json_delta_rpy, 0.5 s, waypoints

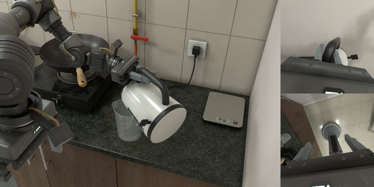R 387 31 471, 0 0 -100, 0 -100 0, 110. L 426 564 338, 98 -20 1, -19 -98 -10, 25. Camera 665 -226 893, -26 75 -60, 94 33 0

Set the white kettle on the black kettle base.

{"right": {"position": {"x": -0.9, "y": -1.5, "z": 0.3}, "rotation": {"roll": 0.1, "pitch": 0.0, "yaw": 0.0}}, "left": {"position": {"x": 5.0, "y": -5.4, "z": 1.8}, "rotation": {"roll": 0.4, "pitch": 1.3, "yaw": 0.0}, "grip": 0.00}}
